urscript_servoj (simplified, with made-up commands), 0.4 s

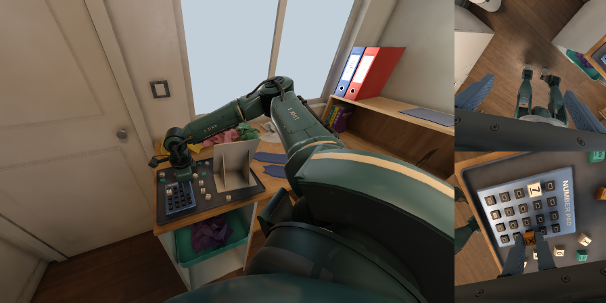R joints 106 49 -123 105 -85 68 -11, 449 -245 58, 0 -1 -100, 89 -46 0, 18. L joints 138 42 -109 107 -53 95 -120, 380 170 335, 0 0 -100, 0 -100 0, 110. Torso joints 456. Base. Head -48 36. Camera 88 -65 499, 54 -60 -59, -74 -67 0
right: servoj([1.8475, 0.8473, -2.1460, 1.8257, -1.4812, 1.1789, -0.1900])
right: rq_move(214)
left: servoj([2.4022, 0.7294, -1.8988, 1.8596, -0.9259, 1.6526, -2.0873])
left: rq_move(0)
set_torso([0.456])
set_base([0.000, 0.000, 0.0000])
set_head([-0.8370, 0.6300])

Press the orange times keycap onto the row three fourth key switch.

right: servoj([1.8292, 0.8436, -2.1511, 1.8200, -1.4945, 1.1621, -0.1871])
right: rq_move(232)
